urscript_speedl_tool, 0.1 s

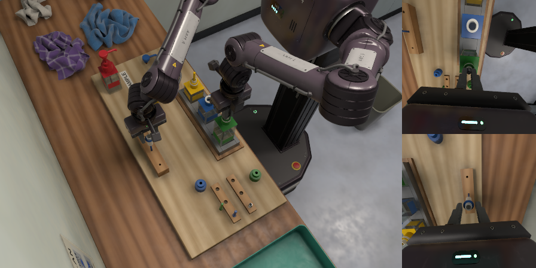R -129 1003 532, 0 100 0, -86 0 -51, 32. L 113 952 588, 0 100 0, 86 0 51, 9. Base. Camera 1168, 3 88 48, 100 -3 0

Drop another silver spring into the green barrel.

speedl(in_tool([-0.003, -0.002, 0.004, 0.00, 0.00, 0.00]), a=5) # right
rq_move(234) # right
speedl(in_tool([-0.002, -0.004, -0.002, 0.00, 0.00, 0.00]), a=5) # left
rq_move(210) # left
set_base([0.000, 0.000, 0.00])
